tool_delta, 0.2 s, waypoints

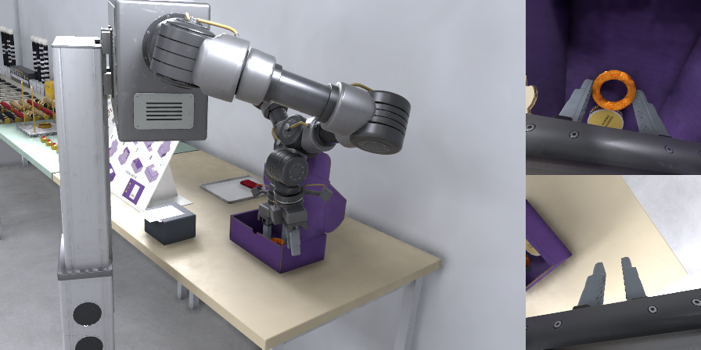R 108 575 1170, 16 98 9, 24 5 -97, 24. L 79 684 1419, -1 100 0, 80 0 61, 56. Base. Camera 716, 2 32 95, 100 -6 0

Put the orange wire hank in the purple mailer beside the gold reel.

R500500500 L500499511499500500511
